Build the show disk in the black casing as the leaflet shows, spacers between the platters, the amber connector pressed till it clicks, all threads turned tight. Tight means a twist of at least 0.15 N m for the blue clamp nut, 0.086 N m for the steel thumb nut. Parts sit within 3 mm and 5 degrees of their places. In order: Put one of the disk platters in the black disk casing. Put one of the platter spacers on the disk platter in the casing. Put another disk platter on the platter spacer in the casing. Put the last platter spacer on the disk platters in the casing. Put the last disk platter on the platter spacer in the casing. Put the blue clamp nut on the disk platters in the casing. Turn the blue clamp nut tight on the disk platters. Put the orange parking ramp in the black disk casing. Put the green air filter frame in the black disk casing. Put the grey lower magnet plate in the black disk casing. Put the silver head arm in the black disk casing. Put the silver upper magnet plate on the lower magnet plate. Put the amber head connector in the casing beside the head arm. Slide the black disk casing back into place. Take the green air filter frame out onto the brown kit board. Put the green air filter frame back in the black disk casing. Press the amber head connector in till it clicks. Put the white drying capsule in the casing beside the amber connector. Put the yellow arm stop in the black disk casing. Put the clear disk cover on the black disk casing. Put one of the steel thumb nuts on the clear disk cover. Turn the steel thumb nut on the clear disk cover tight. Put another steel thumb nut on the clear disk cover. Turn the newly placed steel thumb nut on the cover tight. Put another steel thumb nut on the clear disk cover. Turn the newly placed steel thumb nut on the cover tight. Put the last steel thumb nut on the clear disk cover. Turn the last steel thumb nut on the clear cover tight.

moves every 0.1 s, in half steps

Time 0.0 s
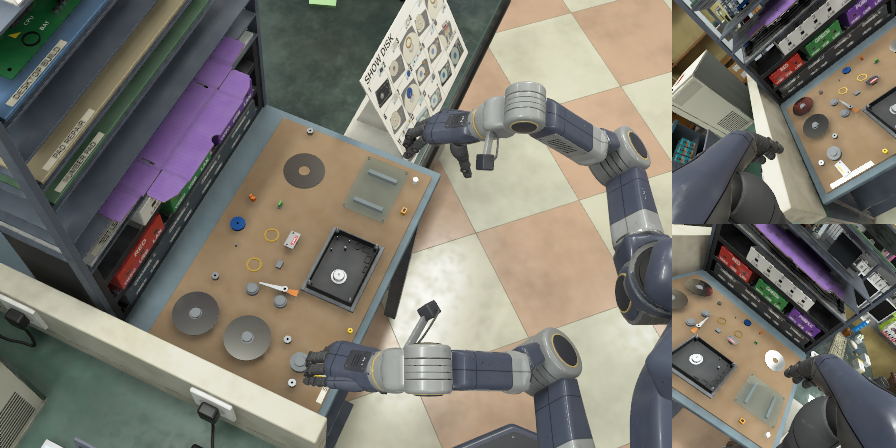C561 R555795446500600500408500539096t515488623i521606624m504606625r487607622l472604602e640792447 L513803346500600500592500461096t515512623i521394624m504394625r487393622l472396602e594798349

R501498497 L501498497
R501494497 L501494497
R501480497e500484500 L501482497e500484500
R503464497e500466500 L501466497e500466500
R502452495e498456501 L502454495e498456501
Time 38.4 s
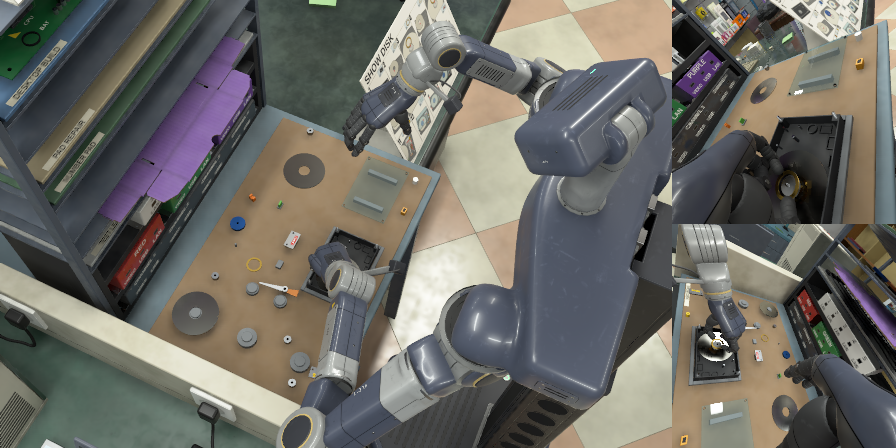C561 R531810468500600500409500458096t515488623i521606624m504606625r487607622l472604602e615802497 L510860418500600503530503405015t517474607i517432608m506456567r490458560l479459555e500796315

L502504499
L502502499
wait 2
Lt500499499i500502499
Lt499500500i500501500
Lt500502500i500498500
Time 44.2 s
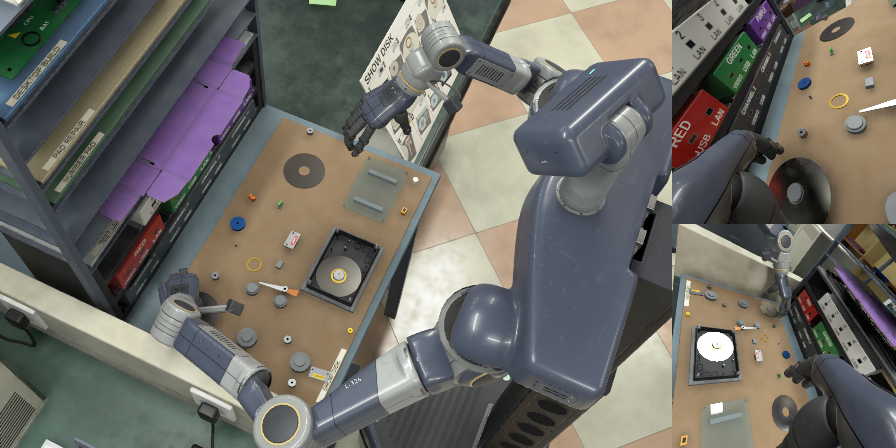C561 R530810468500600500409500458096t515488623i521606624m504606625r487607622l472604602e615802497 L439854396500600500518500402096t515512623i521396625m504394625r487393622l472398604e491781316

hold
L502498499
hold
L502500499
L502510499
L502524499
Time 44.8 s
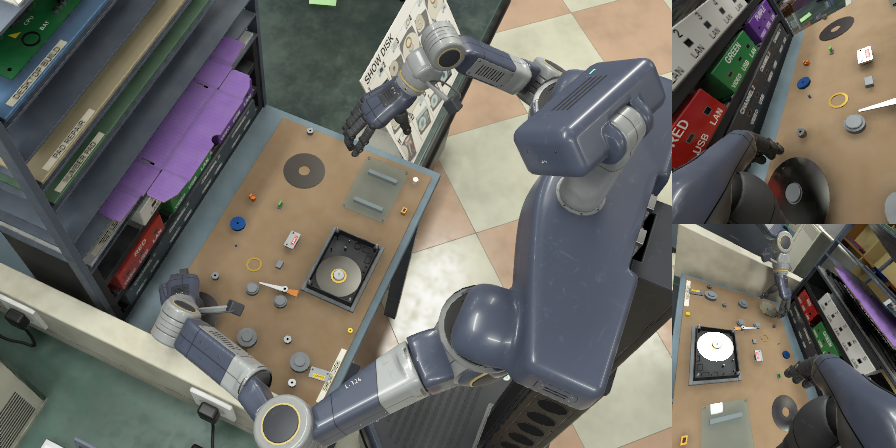C561 R530810468500600500409500458096t515488623i521606624m504606625r487607622l472604602e615802497 L439855396500600500518500402096t515512623i521396625m504394625r487393622l472398604e492781316

L502528499
L502522499
L502512499
hold
hold
Lt500498501i500503501m500503500r500503500l500503502
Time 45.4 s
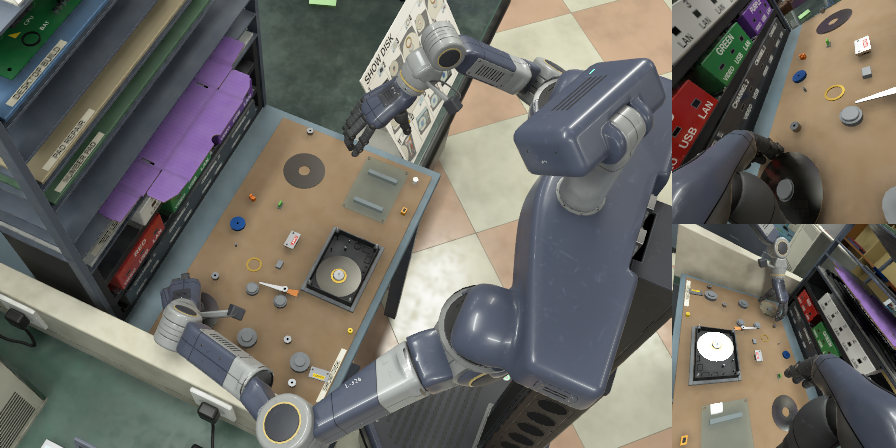C561 R530810468500600500409500458096t515488623i521606624m504606625r487607622l472604602e615802497 L439860396500600500518500402096t515512623i521396625m504394625r487393622l472398604e492785318

Lt500496501i500505501m500505500r500505500l500505503
Lt500496501
Lt500494501i500502500m500505500r500504500l500504502
Lt500498501i500495499m500505500r500504500l500505502
Lm500505500r500504500
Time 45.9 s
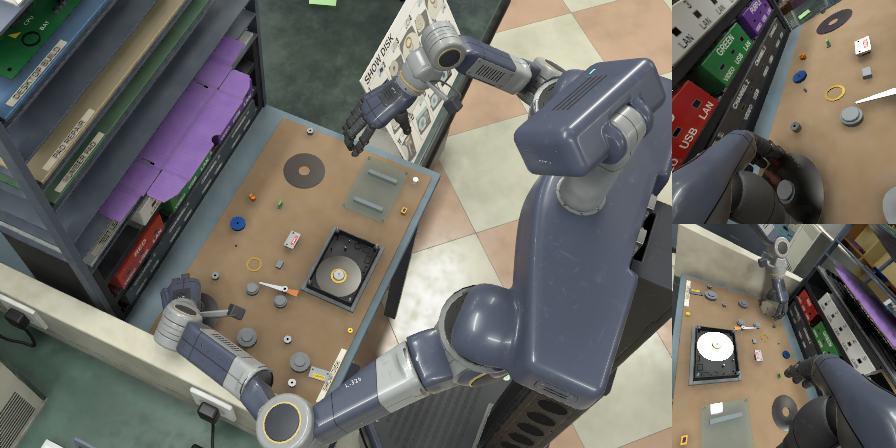C561 R531810468500600500409500458096t515488623i521606624m504606625r487607622l472604602e615802497 L439860397500600500518500402094t515510623i521401626m504401625r487400622l473405607e492785318

Lm500505500r500504500l500504501
Lm500501500r500504500l500506501
Lt500495501i500499500r500502500l500495498
Lt500494502
Li500501500m500501500
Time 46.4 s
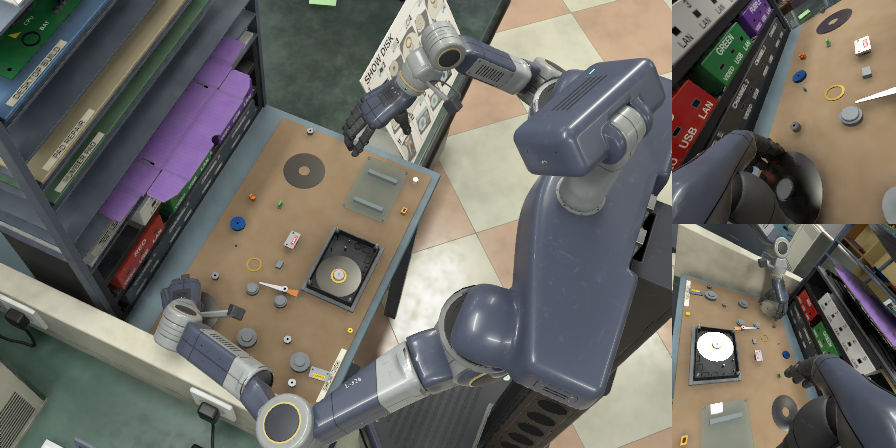C561 R530810468500600500409500458096t515488623i521606624m504606625r487607622l472604602e615802497 L439860396500600500518500402092t515507625i521397625m504402625r488404622l473404607e492785318

Lm500503500r500501500l500499500
hold
hold
Li500502501
Lt499497500
hold
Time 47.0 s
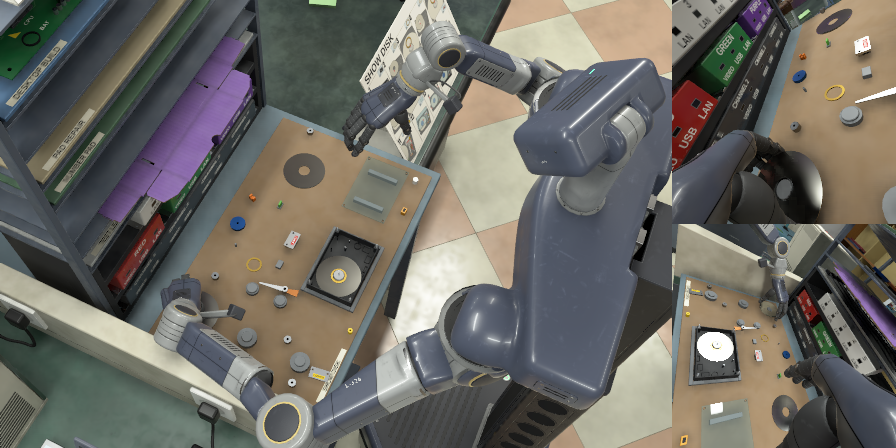C561 R530810468500600500409500458096t515488623i521606624m504606625r487607622l472604602e615802497 L439860396500600500518500402091t515506625i521398625m504403625r488405622l472405607e492785318

hold
hold
hold
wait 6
Lt500498500i500501500m500501500
Lt499500500i500499500m500501500
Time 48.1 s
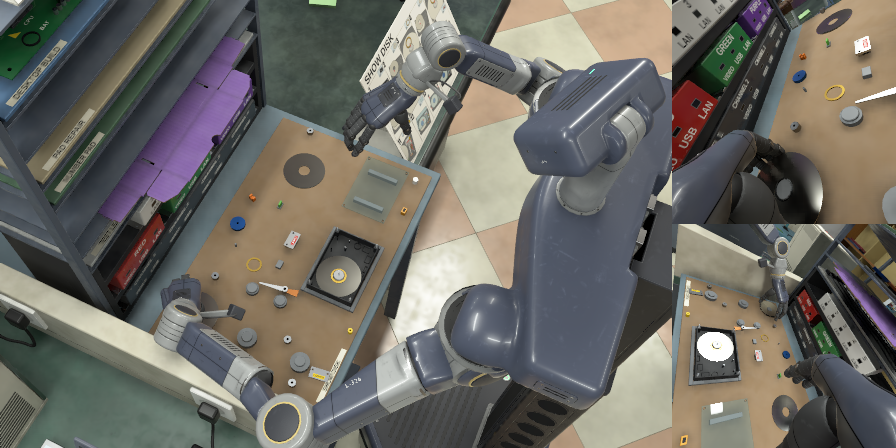C561 R530810468500600500409500458096t515488623i521606624m504606625r487607622l472604602e615802497 L439860396500600500518500402091t515507624i521399626m504404625r488405622l472405607e492785318

Lt500501500m500498500r500498500l500499499
Lt500502500i500497499m500496500r500497500l500497499
Lt500503499m500495500r500495500l500496498
Lt500504499m500492500r500493500l499491496
Lt501503499i500497499r500493500
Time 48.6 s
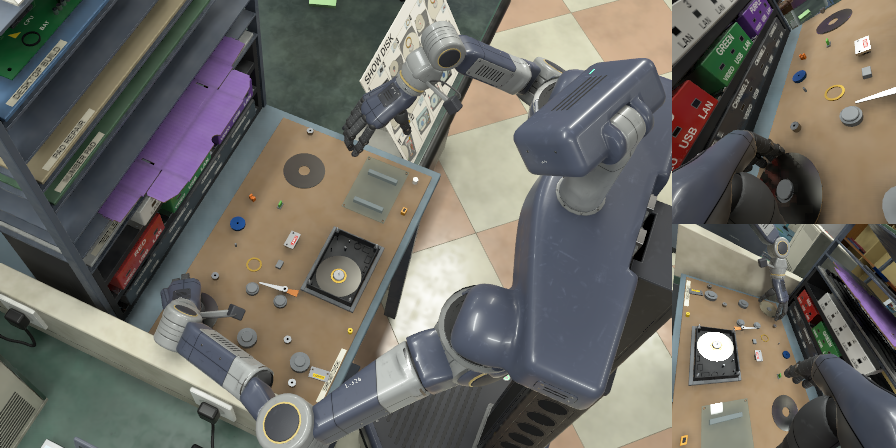C561 R530810468500600500409500458096t515488623i521606624m504606625r487607622l472604602e615802497 L439860396500600500518500402096t514512623i521398626m504396625r487398622l472401605e492785318

Li500496499r500494500l499493496
hold
Lr500498500
hold
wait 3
L502494499
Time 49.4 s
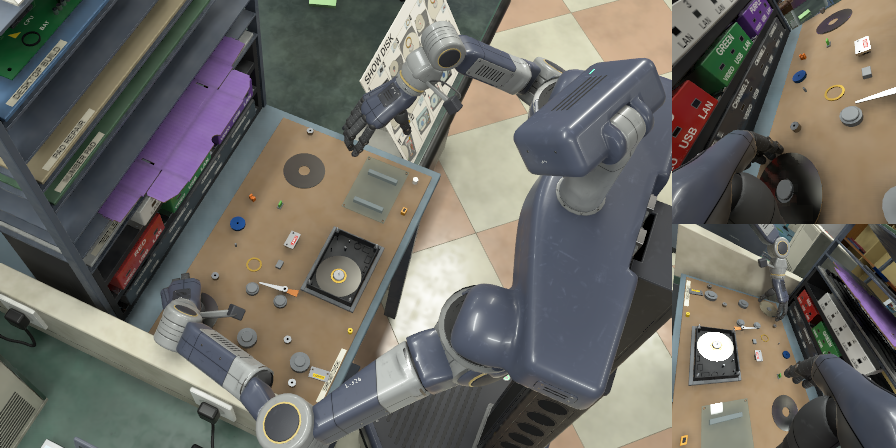C561 R530810468500600500409500458096t515488623i521606624m504606625r487607622l472604602e615802497 L439860396500600500518500402096t515513623i521395624m504394625r487393622l472398604e492785318

L502486499
L501472497
L501458497e495472489
L502450499e493466490
L502452499e494470492
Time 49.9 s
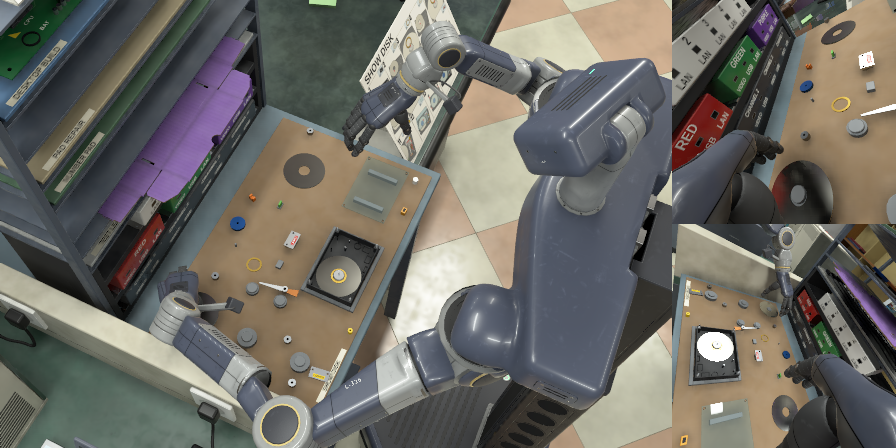C561 R530809468500600500409500458096t515488623i521606624m504606625r487607622l472604602e615802497 L439850396500600500518500402096t515513623i521395624m504394625r487393622l472398604e491779315

L502466499
hold
L502496499
hold
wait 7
L501512497
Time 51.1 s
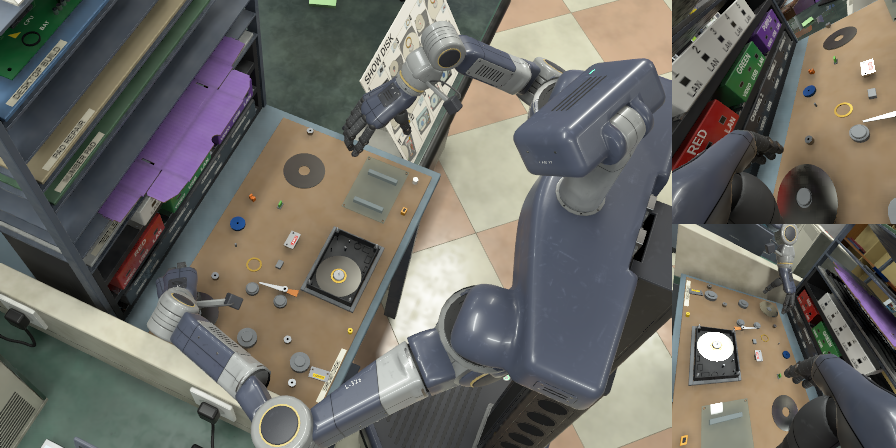C561 R530810468500600500409500458096t515488623i521606624m504606625r487607622l472604602e615802497 L439848396500600500518500402096t515513623i521395624m504394625r487393622l472397603e491777315

L501526497
L502530499
L502526499
L502514499
hold
